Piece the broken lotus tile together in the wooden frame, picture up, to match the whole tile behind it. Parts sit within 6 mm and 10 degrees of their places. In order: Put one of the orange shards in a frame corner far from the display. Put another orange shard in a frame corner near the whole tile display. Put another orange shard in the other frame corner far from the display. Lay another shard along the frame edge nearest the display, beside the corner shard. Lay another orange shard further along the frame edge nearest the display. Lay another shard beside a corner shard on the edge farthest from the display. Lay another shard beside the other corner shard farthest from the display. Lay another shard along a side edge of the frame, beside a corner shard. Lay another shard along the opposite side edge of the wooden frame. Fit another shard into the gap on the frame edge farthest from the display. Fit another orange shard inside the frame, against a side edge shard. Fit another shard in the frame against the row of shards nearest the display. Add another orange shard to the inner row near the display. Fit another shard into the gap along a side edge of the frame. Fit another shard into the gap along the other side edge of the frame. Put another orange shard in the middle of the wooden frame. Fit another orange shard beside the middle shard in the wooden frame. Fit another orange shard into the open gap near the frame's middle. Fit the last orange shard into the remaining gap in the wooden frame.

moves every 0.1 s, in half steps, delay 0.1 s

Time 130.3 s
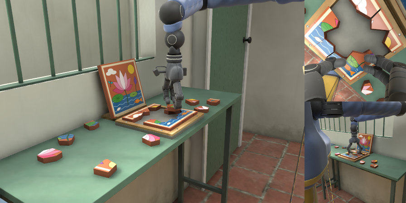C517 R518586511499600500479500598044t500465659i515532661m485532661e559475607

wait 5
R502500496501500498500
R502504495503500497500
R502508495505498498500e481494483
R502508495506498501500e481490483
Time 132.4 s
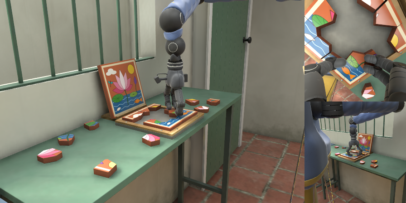C517 R520592512501600504479497598044t500465659i515532661m485532661e553468602

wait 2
Rt500504499i500497499m500497499
R501494498t500500499i500499500m500499500
R501492498t500499501i500502500m500502500e503492503
R503490497t500497505i500503500m500503500e499484497
R503488497i500505501m500505502e499480497
R504486500t500499502i500505504m500505504e505480504
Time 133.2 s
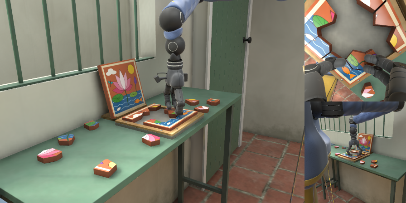C517 R520591512501600504479497598046t500464660i515533661m485533661e553466602

R508474512497506501500t500499499i500503503m500503503e524484520
R516466527497516503500e547490541
R527470547495528502500e572496560
R537482565496536500500
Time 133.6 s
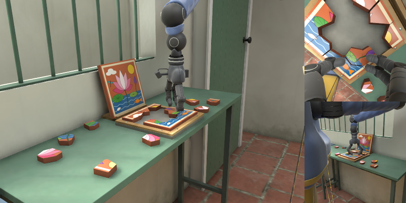C517 R521587514500600502484498599053t500462662i515538664m485538664e557462605

R546492584497546501500
R552498595500552500500
R556498600500556500500
R556498600500558500500
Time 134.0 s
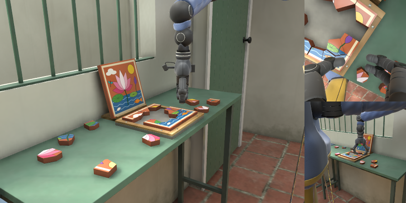C517 R530585531500600500516500599053t500462662i515538664m485538664e578464620

R553500596500554500500
R550506590501550498500
R541512575501542498500
R533516559501534498500
